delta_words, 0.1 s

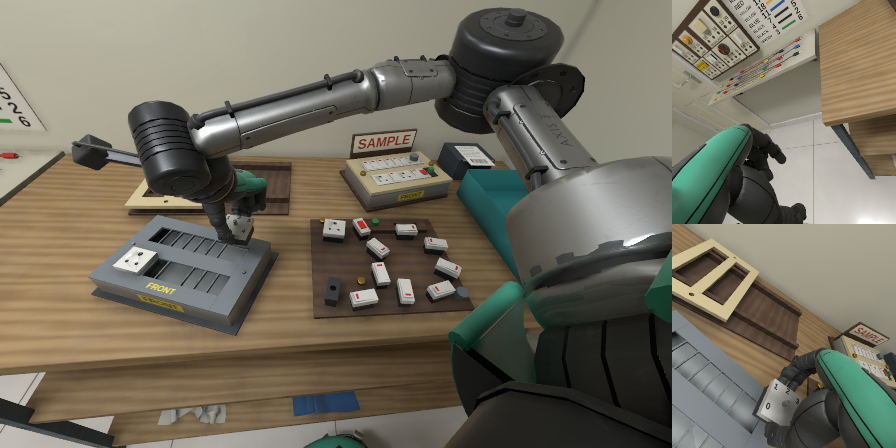R -145 319 320, -1 100 0, 9 0 100, 41, tips 15 20 124, 24 75 125, 6 75 125, -10 43 56, -22 42 51. L -633 239 -91, 0 100 0, 57 0 -82, 33, tips 15 -13 124, 15 -80 126, 6 -43 74, -10 -40 66, -21 -39 60. Base. Head -35 37. Camera 434, 6 68 73, 100 -8 0

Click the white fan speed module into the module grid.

R left 15 down 11 near 2 cw 6 close 14t501510498i499496500m500495499r500499500l501500500 L right 0 tipaway 0 open 1t500500500i500499500m500500501r500500501l500500501 B500500500
